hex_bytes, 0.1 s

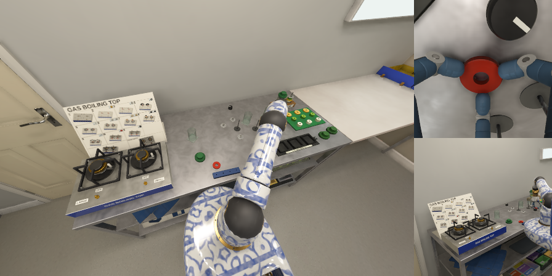R 410 733 638, 0 100 0, -64 0 77, 40, tips 0 -31 133, 23 13 132, -24 13 132. Base. Camera 1596, 0 77 64, 100 0 0

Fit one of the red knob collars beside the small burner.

8078017BF800800800D27800800800800800800800800800800800800
